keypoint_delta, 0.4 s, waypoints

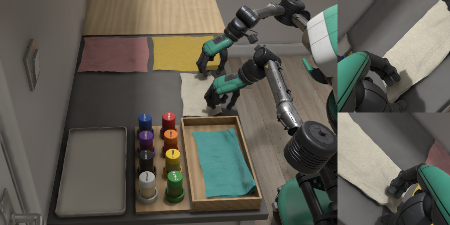R 161 833 1266, -6 100 -2, -97 -6 -25, 32, tips 14 23 125, 24 70 125, 7 70 125, -10 40 66, -21 39 60. L 177 832 1075, -5 100 1, 98 5 -19, 32, tips 15 -23 124, 24 -70 125, 6 -70 125, -10 -41 65, -21 -39 59. Base. Camera 863, 1 63 78, 100 -1 0

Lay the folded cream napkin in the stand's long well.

R499519500502500501502500501t500500500i500500500m500500500r500500500l500500500 L501519500505500499496499501t500500500i500499500m500500500r500500500l500500500 B500500500
